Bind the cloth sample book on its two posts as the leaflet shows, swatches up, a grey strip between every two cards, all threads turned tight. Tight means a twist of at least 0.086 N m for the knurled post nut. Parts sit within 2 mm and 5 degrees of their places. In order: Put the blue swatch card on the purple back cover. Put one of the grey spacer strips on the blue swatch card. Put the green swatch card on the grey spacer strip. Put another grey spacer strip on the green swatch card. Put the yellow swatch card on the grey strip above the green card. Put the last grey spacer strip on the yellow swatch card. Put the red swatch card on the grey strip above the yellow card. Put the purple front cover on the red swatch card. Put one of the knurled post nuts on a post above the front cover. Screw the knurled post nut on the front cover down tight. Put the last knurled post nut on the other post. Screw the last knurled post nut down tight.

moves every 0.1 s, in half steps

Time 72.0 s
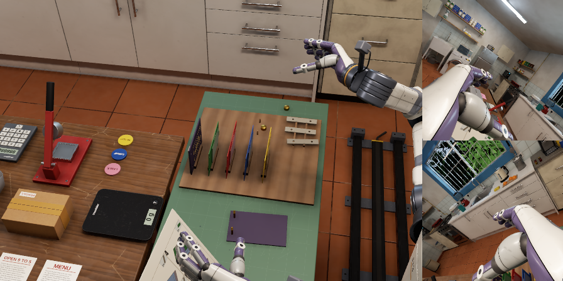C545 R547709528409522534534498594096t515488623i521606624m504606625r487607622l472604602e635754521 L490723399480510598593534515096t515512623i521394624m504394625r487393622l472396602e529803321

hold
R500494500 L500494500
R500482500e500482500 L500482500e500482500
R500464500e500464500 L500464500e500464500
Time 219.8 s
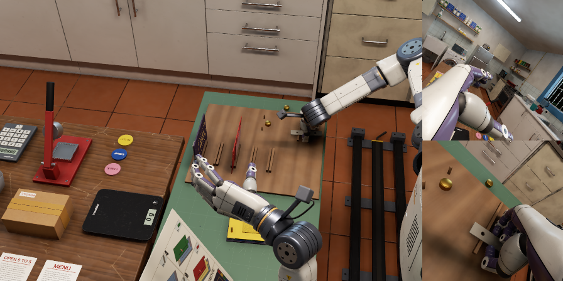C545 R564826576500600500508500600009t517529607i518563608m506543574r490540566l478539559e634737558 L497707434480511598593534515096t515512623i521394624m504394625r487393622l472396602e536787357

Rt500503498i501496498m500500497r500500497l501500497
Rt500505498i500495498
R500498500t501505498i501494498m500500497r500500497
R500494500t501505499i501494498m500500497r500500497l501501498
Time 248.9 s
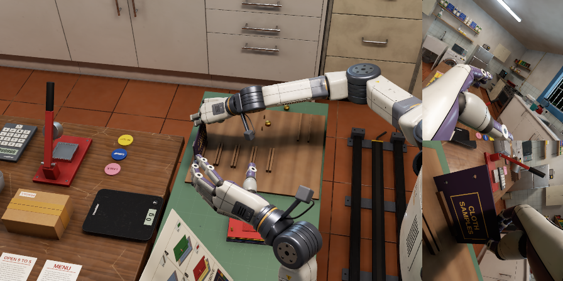C545 R483802569481580557402492480019t517550621i521585626m504583626r490540566l479539560e597752552 L497707434480511598593534515096t515512623i521394624m504394625r487393622l472396602e536787357

Ri502484499m499486498
Rt501505497i501484498m500485496
Rt501504497m501485495
Rt501506495i500485496m501487496
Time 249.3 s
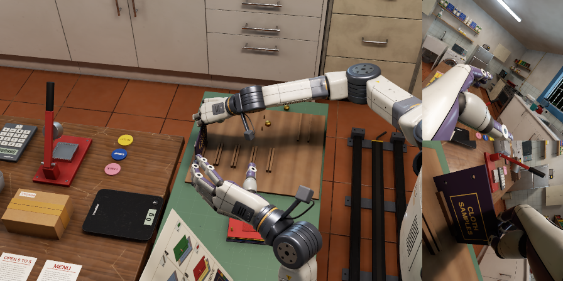C545 R483802569481580557402491480000t520558616i523571626m504567624r490540566l479539560e597752552 L497707434480510598593534515096t515512623i521394624m504394625r487393622l472396602e536787357

Rt501509492i500485496m501487494
Rt500513490i500485496m500487494
Rt500518488i499485496
Rt499521486
hold
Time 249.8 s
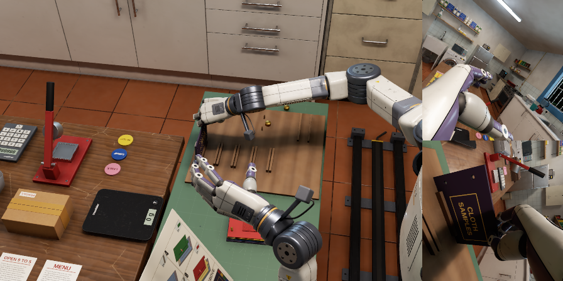C545 R483802569481580557402491480000t520557615i524569626m503564623r490540566l479539560e597752552 L497707434480511598593534515096t515512623i521394624m504394625r487393622l472396602e536787357

hold
hold
R500494500
R500488500
R502472499499500498500
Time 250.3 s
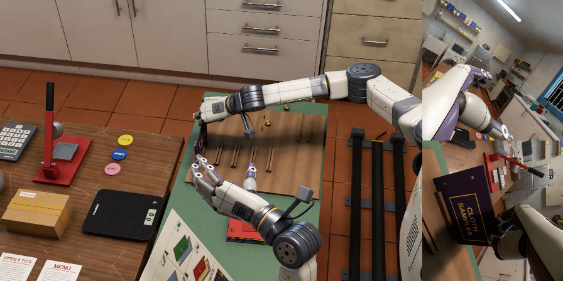C545 R483801570481580557402492480000t520558616i523570626m503565623r490540566l479539560e597752552 L497707434480511598593534515096t515512623i521394624m504394625r487393622l472396602e536787357

R504460495496502498500
R510454482489510493500
R519458470483518487500
R532472453473524479500
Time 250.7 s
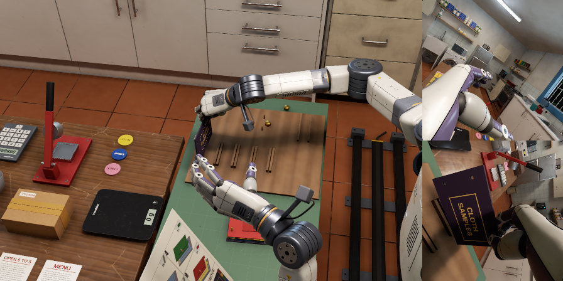C545 R487792565491586551401497489000t520558616i523570626m503565623r490540566l479539560e597749553 L497707434480510598593534515096t515512623i521394624m504394625r487393622l472396602e536787357

R541486440467530473500e482482497
R545496431463534469500
R544500426462536467500
R547506423460538468500
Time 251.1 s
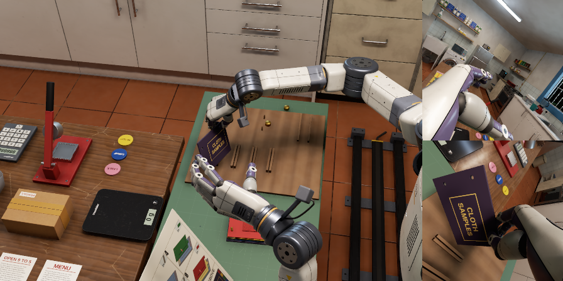C545 R497792550520595525402518511000t520558616i523570626m503565623r490540566l479539560e593746552 L497707434480510598593534515096t515512623i521394624m504394625r487393622l472396602e536787357

R546508421460538468500
R545508419463536469500
R543510416462536467500
R543514413460536468500
